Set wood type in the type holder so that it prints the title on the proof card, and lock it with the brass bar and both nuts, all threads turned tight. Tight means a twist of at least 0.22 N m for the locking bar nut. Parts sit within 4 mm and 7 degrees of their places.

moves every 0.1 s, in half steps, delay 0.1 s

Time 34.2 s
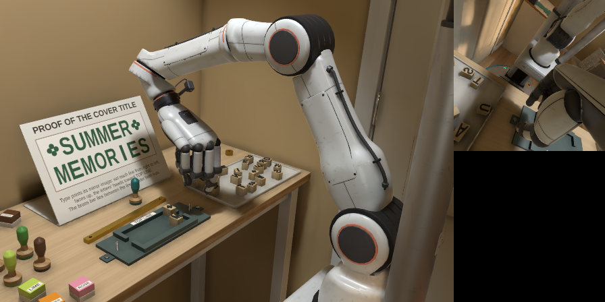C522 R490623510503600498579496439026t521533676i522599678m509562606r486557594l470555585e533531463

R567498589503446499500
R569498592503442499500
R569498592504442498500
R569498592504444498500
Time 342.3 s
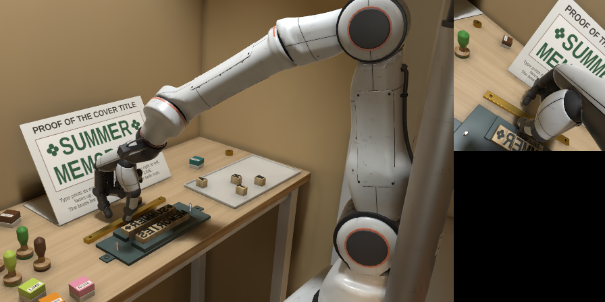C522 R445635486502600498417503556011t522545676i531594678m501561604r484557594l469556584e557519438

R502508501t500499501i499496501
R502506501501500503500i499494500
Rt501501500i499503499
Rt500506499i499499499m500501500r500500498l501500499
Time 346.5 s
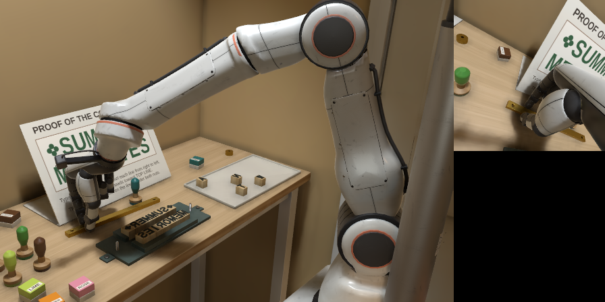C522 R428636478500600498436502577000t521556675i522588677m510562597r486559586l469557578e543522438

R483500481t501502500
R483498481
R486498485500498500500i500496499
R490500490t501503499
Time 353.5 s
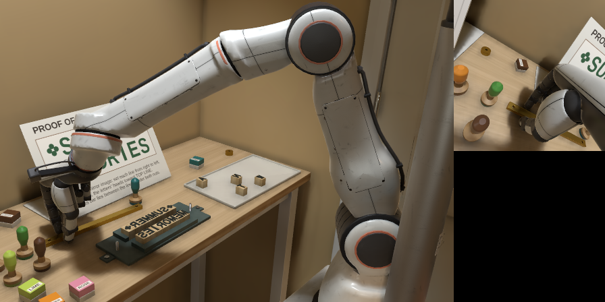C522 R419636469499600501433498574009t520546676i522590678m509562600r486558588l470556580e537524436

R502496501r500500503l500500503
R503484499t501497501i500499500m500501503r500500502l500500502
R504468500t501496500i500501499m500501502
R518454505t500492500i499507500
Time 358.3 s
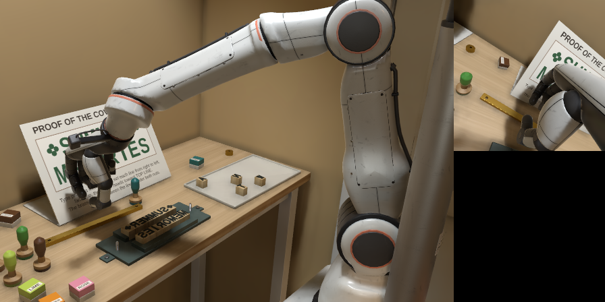C522 R430625479499600501427498569012t524543654i525589656m509562605r486557593l470556584e551520437

R497498505i500501500
R498498503
hold
R500498500
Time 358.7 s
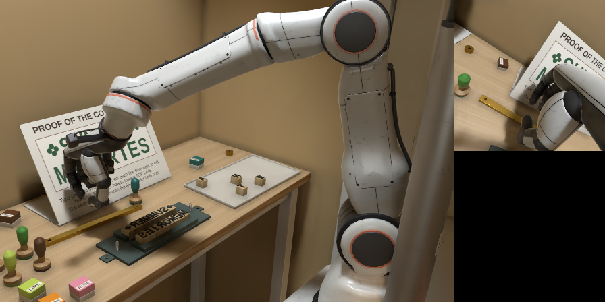C522 R429625480499600501428498569013t524543655i525591656m509562605r486557594l470556585e550520437

R499498502
hold
R501500503500498500500
R501504503
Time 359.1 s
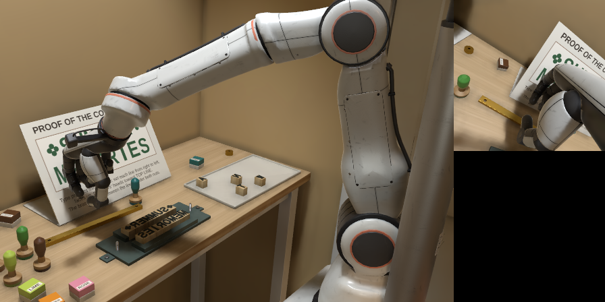C522 R429625480499600501427498569013t524542655i525591656m509562605r486557594l470556585e550520437

R502514501
R503526499
R503536499
R502540501
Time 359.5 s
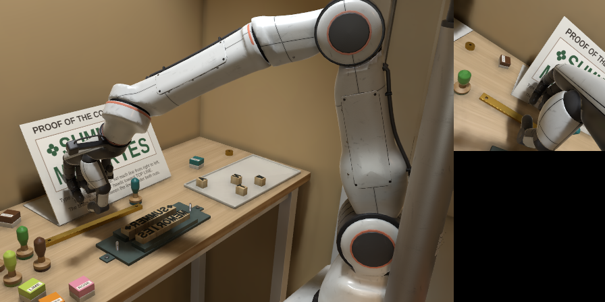C522 R429629480499600501427499568013t524542655i525591656m509562605r486557594l470556585e548520438

R502532501
R502518501
R502506501
R503502499
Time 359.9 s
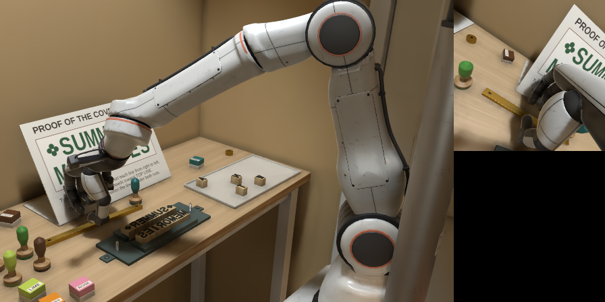C522 R429636480499600501427498568013t524542655i525591656m509562605r486557594l470556585e545521439

hold
hold
R506498506t500502500i500498500
R510498510t500503499l501500499
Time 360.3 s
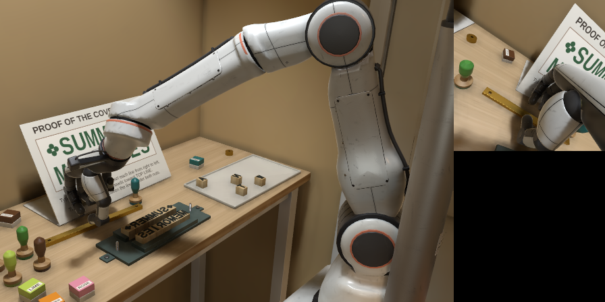C522 R429636480499600501427498568012t524543655i525590656m509562605r486557594l470556585e545521439

R514504515499502502500t500502500l501500500
R518512517t500502499i500498499m500500499l500500499
R514522512t500504498i500496498m500500496r500501496l500500497
R507528504t500499500i500499500m500500501r500501500l501500500
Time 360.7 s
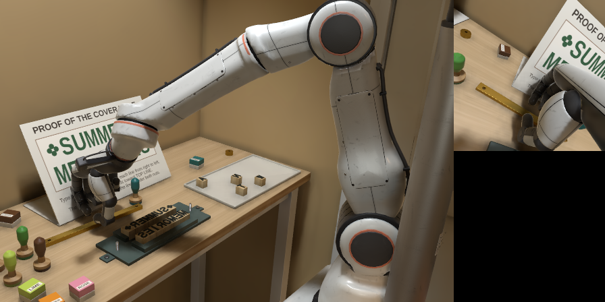C522 R432638483498600501427498569009t524545654i525589656m509562605r486557594l470556584e546521439

R503526502t500501500i500498500m500500499r500500499l501500499
R502516501t500498501i500502501m500500503r500500502l500500502
Rt500499501l500500501
R503500499
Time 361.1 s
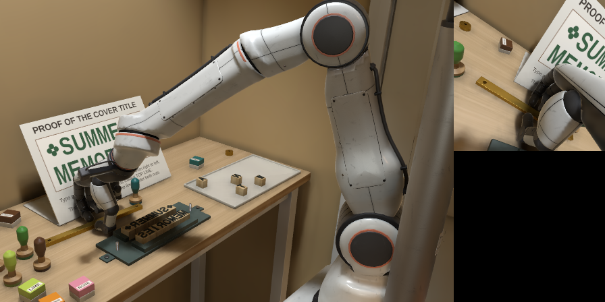C522 R432642484498600501427498569008t524546654i525588656m509561605r486557593l470556584e544522440

Ri499501501r500500501
Rt500502501i500499501
Rt500505501i500496501
hold
Rt500504500i500495500
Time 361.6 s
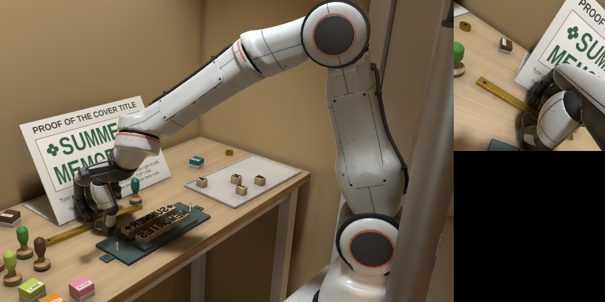C522 R432642483498600501427498569003t524549655i525585656m509561606r486557594l470556584e544522440

Rt500498499i500495500
Rt500498499i500499500
Rt501504498i501496498m500500498r500500498l500500499
Rt501510496i502492496m500499495r500500496l501500496
Rt501514494i502488494r500500496
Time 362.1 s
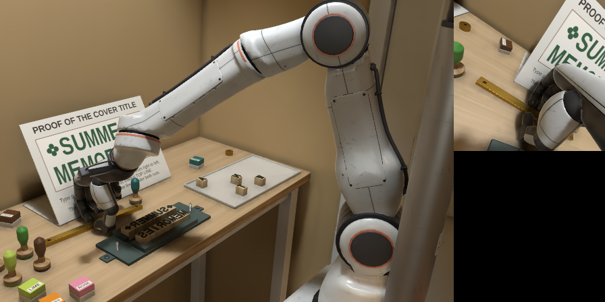C522 R432642484498600501427498569002t525549654i526583656m509562604r486557593l470556584e544522440

Rm500500495r500500496l501501496
Rt501513495i502488494m500500495r500500496l501501496
Rr500500496
Rm500500496r500501496l500501497
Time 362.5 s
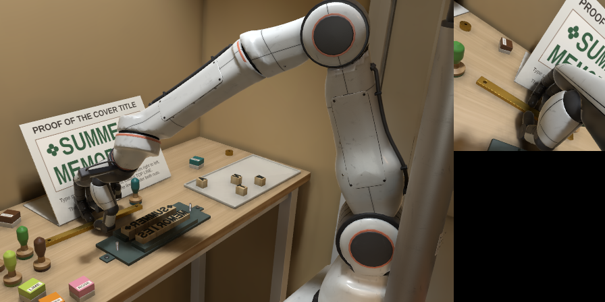C522 R432642483498600501427498569000t524550654i526582656m509561597r486557587l470557578e544522440

Rm500500496r500501496l500501497
R502498501
R502496501i502487494m500501496r499501496l500501497
R502494501
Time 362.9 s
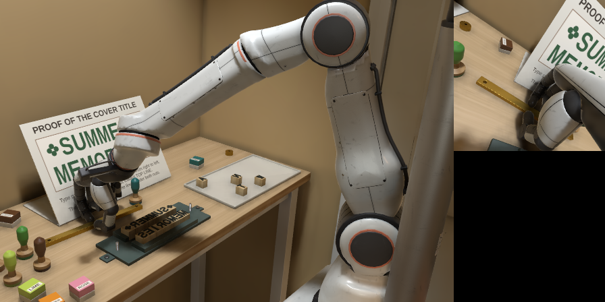C522 R432642483498600501427498569000t524551654i526582656m509561593r486558583l470558575e544522440

R503490499
R503486499m500502498r500502498l500501499
R502480501
R502474501
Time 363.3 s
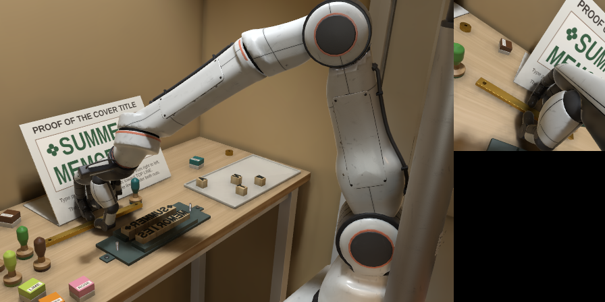C522 R432641483498600501427498569001t524551654i526582656m509563590r486559580l469559573e544522440

R502468501
R503472499
R503480499
R502490501
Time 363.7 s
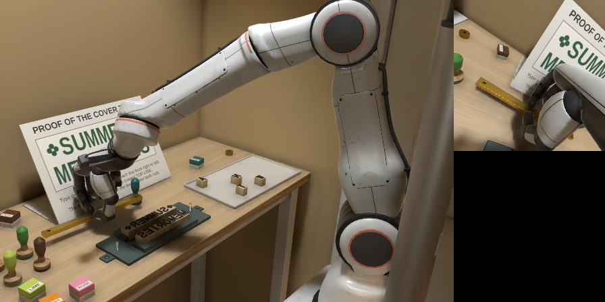C522 R432636483498600501427498569001t524551654i526582656m509564589r486560580l469559573e547521439

hold
R502496501
hold
R503494499
R503482499
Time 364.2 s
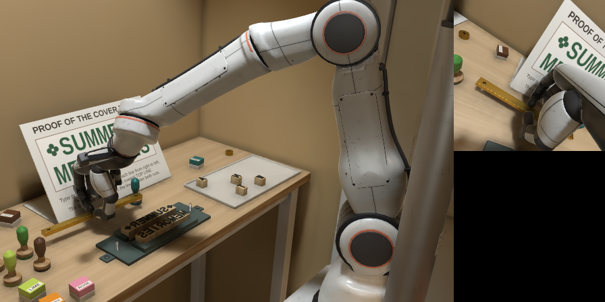C522 R432635484498600501427498569001t524551654i526582656m509564589r486560580l469559573e547521439

R503470499
R510462499
R524464498501498498500
R553474496501496498500
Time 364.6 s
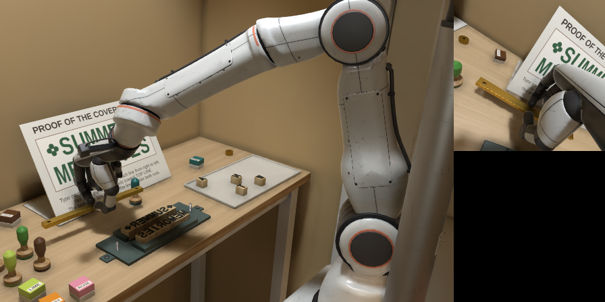C522 R434629483499600501427498568001t524551654i526582656m509564589r486560580l469559573e552519437

R580488493501494498500
R598496489502492497500
R605496489502492497500
R598498489502492497500
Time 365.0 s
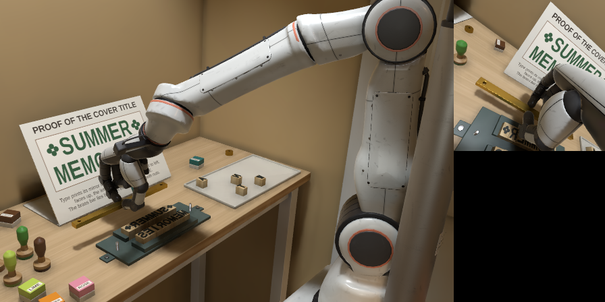C522 R454627481500600503423498564001t524551654i526582656m509564589r486560580l469559573e571518432

R584498490502494497500
R554500494500496496500
R527502497
R510508499
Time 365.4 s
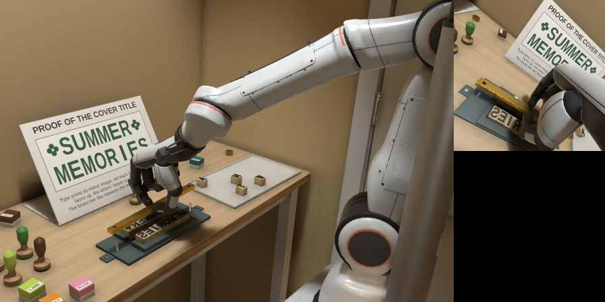C522 R467628479500600504421498562001t524551654i526582656m509564589r486560580l469559573e583519427

R503514499
R500514500
R500508500
R502502501
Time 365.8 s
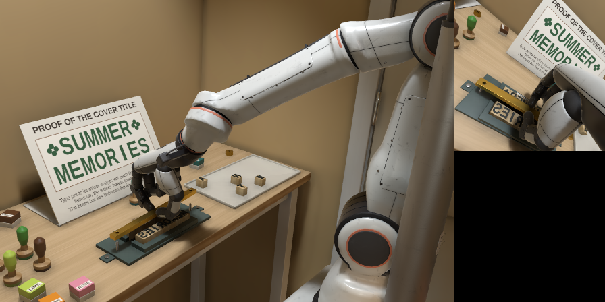C522 R467631479502600504421499562001t524551654i526582656m509564589r486560580l469559573e581519428

hold
hold
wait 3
R499498502
hold
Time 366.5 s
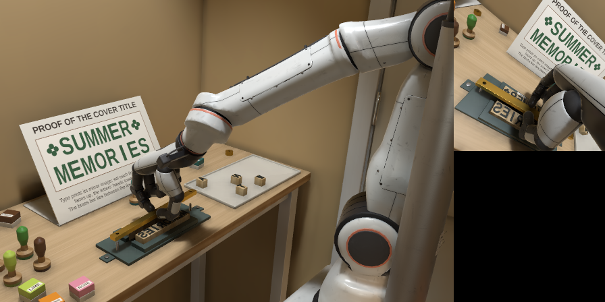C522 R467631479501600504421499562001t524550654i526582656m509564589r486560580l469559573e581519428

R500496500
hold
hold
R500500500502500501500
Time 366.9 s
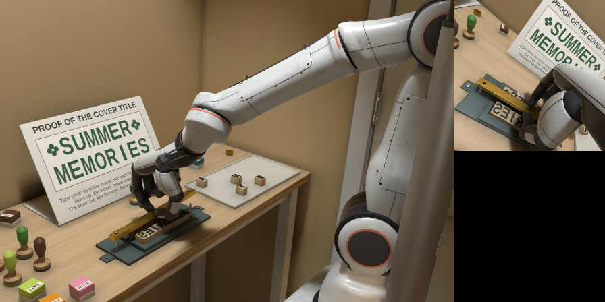C522 R467631479501600504421499562001t524551654i526582656m509564589r486560580l469559573e581518428

R500502500503500499500
R500504500
R500502500501502498500
R502500501
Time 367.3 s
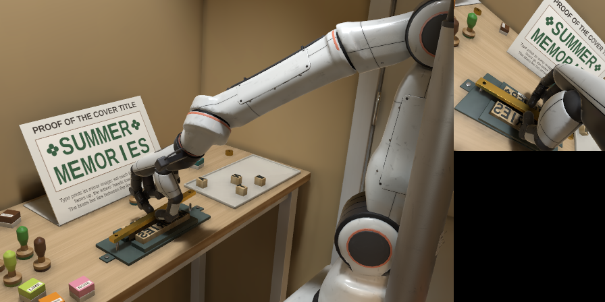C522 R467632479502600505422499562001t524551654i526582656m509564589r486560580l469559573e580518429

hold
R502498501
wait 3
R500498500
R500500500
